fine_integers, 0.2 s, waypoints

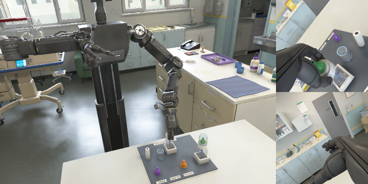R 527 -89 594, 70 65 -29, 70 -71 7, 81, tips 13 -10 103, 18 89 104, 3 90 105, -11 90 102, -24 88 86. L 511 199 111, -1 1 -100, -93 36 1, 36, tips 13 -15 104, 20 -63 105, 5 -63 105, -8 -34 51, -17 -33 46. Base. Camera 1230 -202 780, -85 28 -44, 35 93 -7
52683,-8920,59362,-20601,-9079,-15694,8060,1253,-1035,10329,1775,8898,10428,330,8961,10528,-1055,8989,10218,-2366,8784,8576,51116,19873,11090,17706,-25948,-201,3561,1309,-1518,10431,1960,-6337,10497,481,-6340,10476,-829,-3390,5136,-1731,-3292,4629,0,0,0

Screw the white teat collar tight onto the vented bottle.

52751,-8935,59325,-20599,-9076,-15700,8060,1252,-1034,10329,1776,8898,10428,330,8961,10528,-1056,8989,10218,-2366,8784,8576,51190,20130,11001,10718,-29475,-97,2070,1409,-3519,9947,1856,-5213,10302,485,-5295,10206,-831,-3392,4966,-1738,-3291,4501,-20,-9,1
